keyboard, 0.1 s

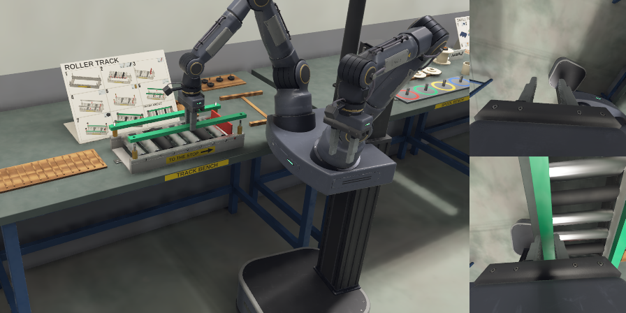R -105 845 1701, 0 100 0, -53 0 85, 23. L 310 649 1190, 0 100 1, -68 0 73, 43. Base. Camera 981, 3 49 87, 100 -6 0

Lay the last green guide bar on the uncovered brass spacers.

R> f4 x9
